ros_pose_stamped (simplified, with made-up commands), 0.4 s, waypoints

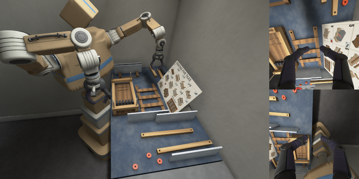R 388 -200 351, 0 0 -100, -69 -72 0, 36, tips 0 -27 146, 0 26 147. L 375 424 228, -1 -1 -100, 76 65 -1, 29, tips 0 24 145, 0 -21 145. Base. Camera 779 -429 821, -44 59 -68, 79 61 2
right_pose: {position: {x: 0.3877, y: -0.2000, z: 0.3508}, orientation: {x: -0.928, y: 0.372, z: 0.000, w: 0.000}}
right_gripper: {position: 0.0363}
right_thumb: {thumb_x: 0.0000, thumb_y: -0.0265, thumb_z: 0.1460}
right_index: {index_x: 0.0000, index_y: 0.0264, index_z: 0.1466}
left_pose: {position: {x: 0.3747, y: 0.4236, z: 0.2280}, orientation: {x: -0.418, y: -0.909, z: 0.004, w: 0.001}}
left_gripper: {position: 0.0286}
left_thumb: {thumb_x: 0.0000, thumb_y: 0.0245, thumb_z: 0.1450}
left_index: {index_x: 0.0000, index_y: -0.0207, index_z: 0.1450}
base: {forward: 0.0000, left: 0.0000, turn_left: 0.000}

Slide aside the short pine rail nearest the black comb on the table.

right_pose: {position: {x: 0.3876, y: -0.1998, z: 0.3508}, orientation: {x: -0.928, y: 0.372, z: 0.000, w: 0.000}}
right_thumb: {thumb_x: 0.0000, thumb_y: -0.0267, thumb_z: 0.1461}
right_index: {index_x: 0.0000, index_y: 0.0257, index_z: 0.1469}
left_pose: {position: {x: 0.3681, y: 0.5661, z: 0.1544}, orientation: {x: -0.374, y: -0.928, z: 0.001, w: -0.002}}
left_gripper: {position: 0.0369}
left_thumb: {thumb_x: 0.0000, thumb_y: 0.0269, thumb_z: 0.1456}
left_index: {index_x: 0.0000, index_y: -0.0268, index_z: 0.1465}
base: {forward: 0.0000, left: 0.0001, turn_left: 0.000}
